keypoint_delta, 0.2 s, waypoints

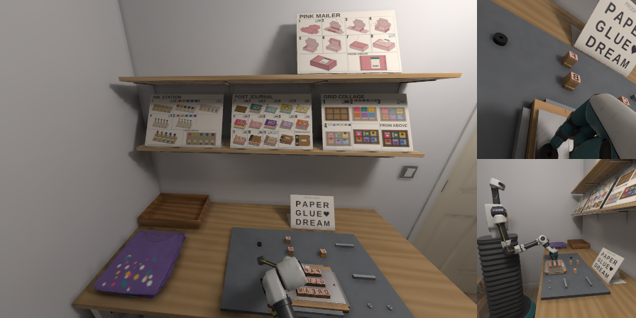R 192 698 425, 0 100 0, 42 0 91, 9, tips 14 30 124, 15 63 125, 6 45 63, -10 43 56, -22 42 51. Base. Camera 757, 0 37 93, 100 0 0

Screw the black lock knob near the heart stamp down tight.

R496499500497501515506500486t504511497i502486495m500500500r500500500l500500500 B500500500
